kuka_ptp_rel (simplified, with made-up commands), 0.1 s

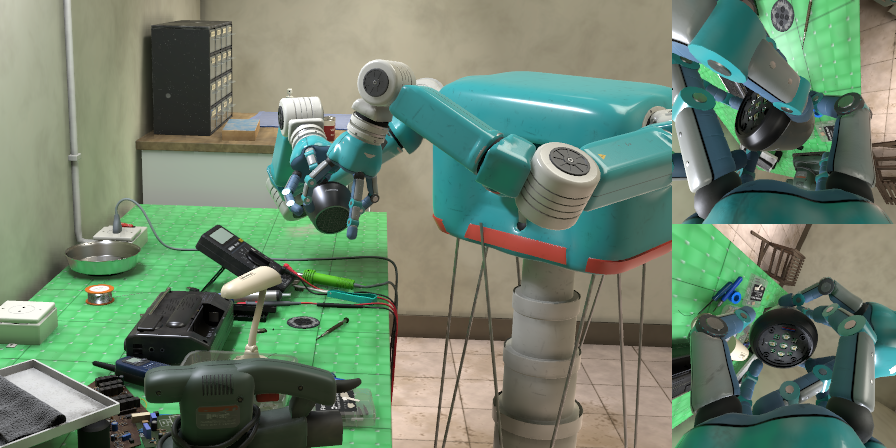R joints 43 38 -16 121 -109 70 -157, 482 -95 248, 40 78 -48, 58 18 79, 81, tips 0 -47 123, 47 0 123, 0 47 123, -48 0 123. L joints 85 15 -44 82 -113 96 -126, 497 -65 235, 20 -30 -93, -91 30 -30, 59, tips 0 36 122, 98 0 107, 0 -36 122, -84 0 118. Torso joints 356. Camera 1438 967 572, -66 -71 -25, -74 67 2

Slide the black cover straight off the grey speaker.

R: GRIP(79.0)
R: SET_thumb({thumb_x 0.0, thumb_y 2.0, thumb_z 0.1})
R: SET_index({index_x -2.4, index_y 0.0, index_z 0.0})
R: SET_middle({middle_x 0.0, middle_y -2.4, middle_z 0.0})
R: SET_ring({ring_x 2.4, ring_y 0.0, ring_z 0.0})
L: GRIP(43.9)
